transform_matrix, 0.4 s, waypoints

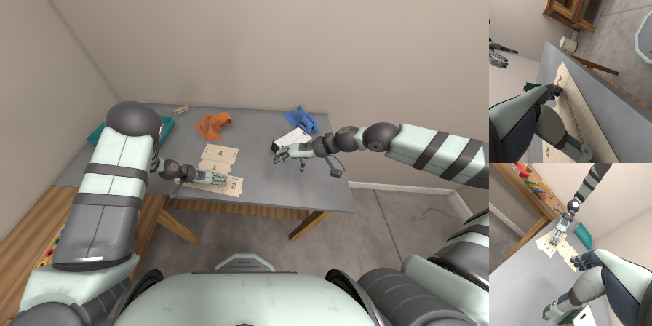R 455 -160 147, 5 16 -99, 27 95 16, 81, tips 13 -10 103, 18 89 104, 3 90 105, -11 90 102. L 464 153 -2, 34 -2 -94, 6 100 0, 81, tips 12 31 89, 17 -110 90, 3 -111 91, -11 -111 88. Base. Head 0 55. Camera 127 -1 632, 57 0 -82, 0 -100 0
right matrix: -0.962 0.270 0.048 0.455 0.274 0.949 0.157 -0.160 -0.003 0.164 -0.986 0.147; gripper: 0.081; thumb: 0.013 -0.010 0.103; index: 0.018 0.089 0.104; middle: 0.003 0.090 0.105; ring: -0.011 0.090 0.102
left matrix: -0.940 0.055 0.336 0.464 0.051 0.998 -0.022 0.153 -0.337 -0.003 -0.941 -0.002; gripper: 0.081; thumb: 0.012 0.031 0.089; index: 0.017 -0.110 0.090; middle: 0.003 -0.111 0.091; ring: -0.011 -0.111 0.088
base: 0.000 0.000 0.000
head: -0.001 0.961

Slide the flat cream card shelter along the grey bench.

left matrix: -0.940 0.055 0.336 0.463 0.051 0.998 -0.021 0.153 -0.337 -0.002 -0.942 -0.005; thumb: 0.012 0.030 0.090; index: 0.019 -0.109 0.090; ring: -0.011 -0.112 0.087
head: 0.000 0.959
